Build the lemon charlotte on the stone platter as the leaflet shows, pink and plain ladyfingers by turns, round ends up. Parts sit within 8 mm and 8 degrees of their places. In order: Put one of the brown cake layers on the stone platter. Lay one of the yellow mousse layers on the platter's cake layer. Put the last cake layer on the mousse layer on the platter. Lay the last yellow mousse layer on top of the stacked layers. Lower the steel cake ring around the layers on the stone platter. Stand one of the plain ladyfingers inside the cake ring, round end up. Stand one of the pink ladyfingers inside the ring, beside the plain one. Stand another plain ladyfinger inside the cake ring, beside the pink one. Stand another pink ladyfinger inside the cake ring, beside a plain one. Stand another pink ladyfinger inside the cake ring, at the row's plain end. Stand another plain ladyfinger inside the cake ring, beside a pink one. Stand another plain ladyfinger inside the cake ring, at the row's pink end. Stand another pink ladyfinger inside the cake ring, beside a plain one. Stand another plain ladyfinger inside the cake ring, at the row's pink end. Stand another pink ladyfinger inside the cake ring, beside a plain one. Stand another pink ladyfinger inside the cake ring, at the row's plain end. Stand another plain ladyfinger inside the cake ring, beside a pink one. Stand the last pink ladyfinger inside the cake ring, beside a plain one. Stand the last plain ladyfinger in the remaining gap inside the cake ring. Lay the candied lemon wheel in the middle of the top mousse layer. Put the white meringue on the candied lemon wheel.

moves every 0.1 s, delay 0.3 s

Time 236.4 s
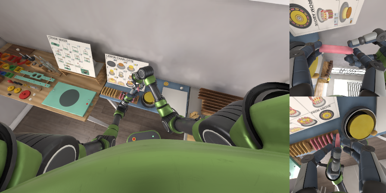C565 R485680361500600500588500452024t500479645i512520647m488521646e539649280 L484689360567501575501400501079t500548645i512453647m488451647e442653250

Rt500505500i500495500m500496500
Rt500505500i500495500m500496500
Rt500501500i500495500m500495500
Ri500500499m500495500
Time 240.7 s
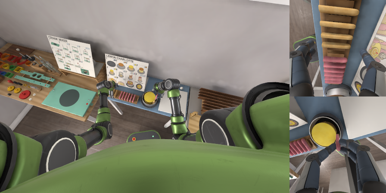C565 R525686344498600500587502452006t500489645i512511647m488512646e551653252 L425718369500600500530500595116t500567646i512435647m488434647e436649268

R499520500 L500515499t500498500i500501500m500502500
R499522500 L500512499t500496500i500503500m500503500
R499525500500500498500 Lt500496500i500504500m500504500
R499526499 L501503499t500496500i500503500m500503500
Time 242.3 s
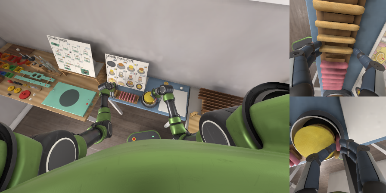C565 R524708344506600498587494452005t500489645i512511647m488512646e552653251 L425724369500600500529500596079t500548645i512452647m488452646e436649270

Rt500498500i500502500m500502500 L508481495507502498500
R501498499t500497500i500503500m500503500 L516473491514505495500
R500495499t500497499i500504500m500504500 L530468484526508491500
R499489499t500491500i500508500m500508500 L541466478535511487500
R492479502500502501500t500489500i500510500m500509500 L547467475540512484500
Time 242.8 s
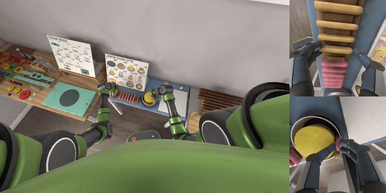C565 R524708344506600498587494452008t500488646i512513647m488513646e552653251 L425722369501600501530498595079t500548645i512452647m488452646e436649268

R482469506500503501500 L547468475541511482500
R466463515501506502500 L545470476541511480500
R451462522501508502500 L544471477540511479500
R440461527501510502500 L546470478542511476500
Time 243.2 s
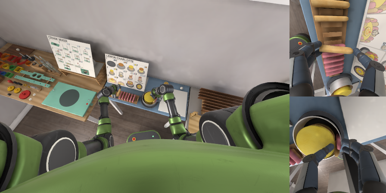C565 R524706344506600498587494452019t500482646i512518647m488518646e552653251 L434714365511596525536472589079t500548645i512452647m488452646e440653248

R434461528501511503500 L550468477544512473500
R432461528501512503500 L553466477545512470500
R434463527502511503500 L553466478545512468500
R445469522502510503500 L550470488538509472500
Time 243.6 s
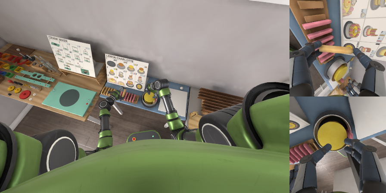C565 R511694350504600498583496445032t500475646i512524647m488524646e550653260 L452704358538570561536428560079t500548645i512452647m488452646e444652233

R458476517 L546477501530507477500
R474485510501504502500 L540486514518504485500
L535493522
L527497522504501497500
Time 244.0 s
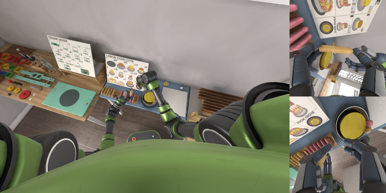C565 R492683359501600499576498436032t500475646i512524647m488524646e542651274 L469693352562522575514403518079t500548645i512452647m488452646e443652234

R499498499500501500500 L520498518
L512499511
L506499505
hold
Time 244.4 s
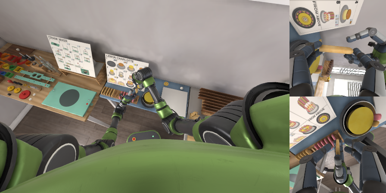C565 R485680361500600500574500433032t500475646i512524647m488524646e539650278 L481689357566502575501400502079t500548645i512452647m488452646e441653246

hold
hold
hold
hold
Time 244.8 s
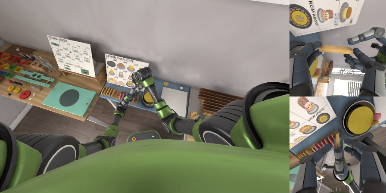C565 R485680361500600500574500432032t500475646i512524647m488524646e539650278 L483689360567502575501400501079t500548645i512452647m488452646e442653250

R502500499t500505500i500494500m500496501
R502500500
Rt500505500i500494500m500495500
Rt500505500i500494500m500494500
Rt500505500i500494500m500494500
Rt500505500i500494500m500494500
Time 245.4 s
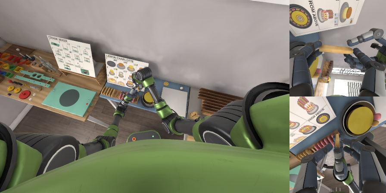C565 R485680361500600500574500432024t500479646i512520647m488521647e539650278 L483689360567502575501400501079t500548645i512452647m488452646e442653250

Rt500505500i500494500m500494500
Rt500505500i500494500m500494500
Rt500505500i500494500m500494500
Rt500503499i500497499m500497499
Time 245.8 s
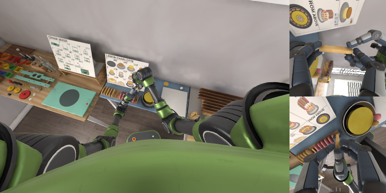C565 R485680362500600500574500432012t500485646i512513647m488515647e539650278 L483689360567502575501400501079t500548645i512452647m488452646e442653250

Rt500507497i500494497m500494497
Rt500512494i500491495m500491495
Rt500513493i500489495m500490495
Rt500513494m500489496
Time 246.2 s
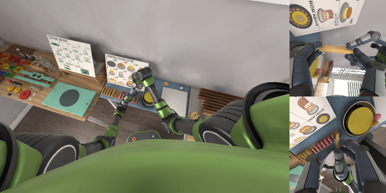C565 R485680362500600500574500432008t500487646i512511648m488512648e539650278 L483689360567502575501400502079t500548645i512452647m488452646e442653250

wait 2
Lt500499500i500502500m500501500
L499500498t500499500i500501500m500500501
L495500493499500500500t500501500i500498500m500498500
R502499500 L490502488497500502500t500503500i500497500m500497500
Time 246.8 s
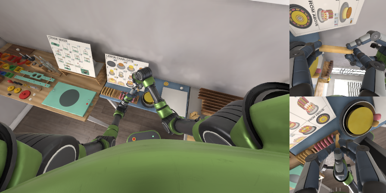C565 R485680362500600500574499432005t500488645i512510647m488511647e539650278 L483689360567502575501400501079t500548645i512452647m488452646e442653250

R506499502500498500500 L486507485488498506500t500504500i500495500m500496500
R513500502500496500500 L485513486478497512500t500508500i500492500m500492500
R527501498500490500500 L486522490465495518500t500515500i500485500m500485500
R540502492500483500500 L488527494457493522500t500514500i500487500m500486500
R551503487500477500500 L488527497456492522500
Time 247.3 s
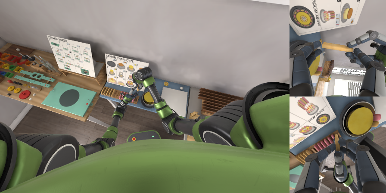C565 R486680362500600500574499433005t500488645i512510647m488511647e539650278 L481690357566506574503400505084t500551645i512450647m488450647e441653245

R557504483501473500500t500508497i500492497m500492497 L488523499459491520500
R561505481501471499500 L488520501464492517500
R563505478500469499500 L489517503468492514500i500499500
R561506479500470499500t500510496i500491496m500491496 L491516503471493513500
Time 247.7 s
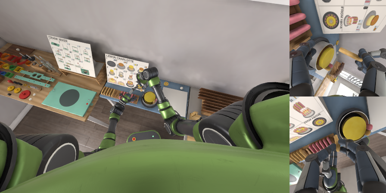C565 R496680361501600500583499444004t500489645i512510647m488511647e543651276 L478699355558548566522413543114t500566646i512435647m488435647e441652232

R555508480500472499500t500511496i500490496m500490496 L492517503471494512500
R544510484500478499500t500512495m500489495 L492520502468494513500
R530511489500485499500 L491524503462493514500
R517510493500491499500t500510496i500491496m500491496 L489526503460492515500
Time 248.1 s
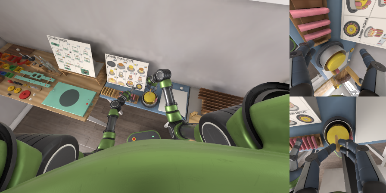C565 R514682355501600501596499472005t500488645i512510647m488511647e548652269 L475706355544577546531439573116t500567645i512434647m488434647e441652233

R508507496t500508497i500493497m500493497 L489523503463492514500
L491518502471494511500
L494510500482496507500
Rm500492497
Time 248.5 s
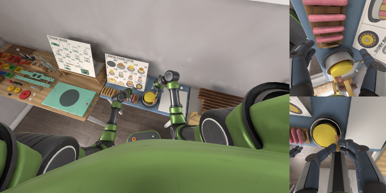C565 R526685351501600501600499491004t500489645i512510647m488510647e550652266 L472713356530594517533473590116t500567645i512434647m488434647e441653245

hold
hold
hold
R500500500
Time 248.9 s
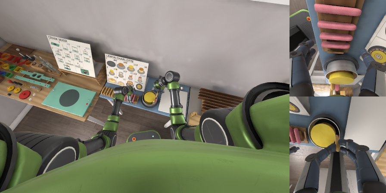C565 R526686350502600501600498493005t500489645i512510647m488511647e550652264 L470718355521598495530499596116t500567645i512434647m488434647e443652256

hold
hold
hold
L500499499
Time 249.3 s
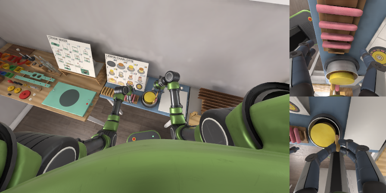C565 R526686350502600501600498493005t500489645i512510647m488511647e550652265 L470718355520598494529500596116t500567645i512434647m488434647e443652257

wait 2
R500500499500498499500 L501502499t500492500i500507500m500507500
R500501499500496499500 L502506499t500488500i500512500m500511500
R500502499500493497500 L503512498t500488500i500511500m500511500
R500504499500490496500 L504515498t500489500i500511500m500511500
R500507499500489495500 L503515498t500499500i500501500m500499500
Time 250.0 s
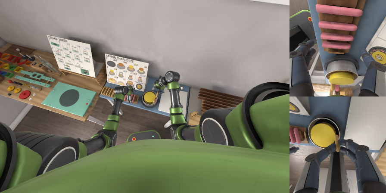C565 R526686350502600501600498493005t500489645i512510647m488511647e550652265 L470718355520598494529500596116t500567645i512434647m488434647e443652257

R499510499499489496500 L503512498t500496500i500503500m500502500
R499516499500492497500 Lt500497500i500503500m500502500
R499520499500494498500 L501504499t500495500i500504500
R499524499 Li500505500m500504500
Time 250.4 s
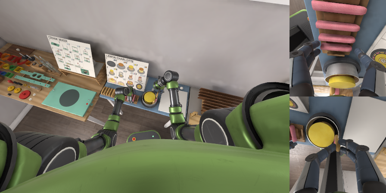C565 R527688350506600501600494502005t500489645i512510647m488511647e550652266 L471722355520598494529500596088t500552646i512448647m488447647e443652257

R498526498 L500500499t500498500m500504500
R499529498 Lm500504500
R500531498 Lt500497500i500501500m500501500
R500530499 Lt500496500i500501500
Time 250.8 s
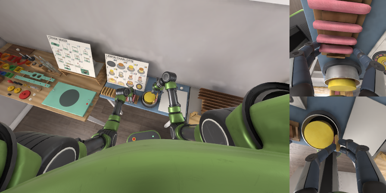C565 R526693350508600502599492510005t500489645i512510647m488511647e549652267 L471724355520598494529500596082t500549646i512451647m488449647e443652257

R501527499 Li500502500m500501500
R500520499 Lt500496500i500503500m500502500
R500513499 Lm500503500
hold
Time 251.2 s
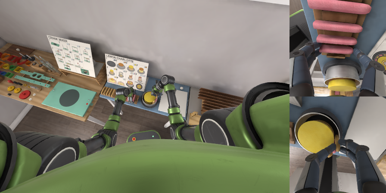C565 R526703350508600501599491510005t500489645i512510647m488511647e550652266 L471724355520598494529500596080t500548646i512452647m488450647e443652257

hold
hold
hold
Rt500504499i500496499m500496499 L500495499
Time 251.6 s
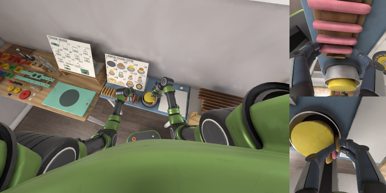C565 R526708350508600502599492510005t500489645i512510647m488511647e550652265 L471724355520598494529500596079t500547645i512452647m488450647e443652257

Rt500499500i500499500m500499500 L500489499502501499500
Rt500498500i500502500m500502500 L500479497509502497500
R500499499t500497500i500503500m500503500 L501471495518503494500
R500495499t500497500i500504500m500504500 L501467492528504490500
R500490499t500492500i500509500m500508500 L501467490536505487500
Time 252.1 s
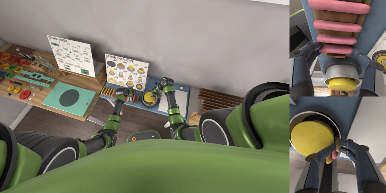C565 R526708350508600502599492510006t500488645i512510647m488511647e550652265 L471723355520598494530500596079t500547645i512453647m488450647e443652257

R493481501500503500500t500490500i500512500m500511500 L500470489538505486500
R485472503500507501500 L499473490536504487500
R470466508500515502500i500506500m500505500 L498476492533503487500
R455463511500522503500 L498479494531502487500
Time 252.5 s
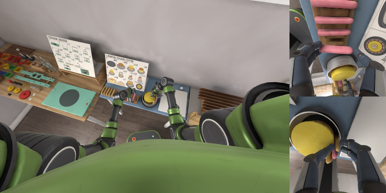C565 R526707350508600502599492510014t500483645i512514647m488515647e550652265 L472715354529595515533475591079t500547645i512453647m488450647e441653244

R444464514500527503500 L499479494533503486500
R438464515500529504500 L499477494536503484500
R435464515500531505500 L500474493541504481500
R434464515501532505500 L499469493547504477500
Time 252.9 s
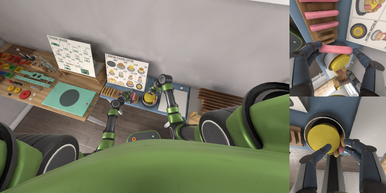C565 R519698353507600501600493498031t500475645i512524647m488524647e549652268 L473707352543578545531441574079t500547645i512453647m488450647e441652230

R437466515502530505500 L500467496550504475500
R447471513502525504500 L504468503546503477500
R461479509501519503500 L510474513537502481500
R477487505 L518483522523501487500
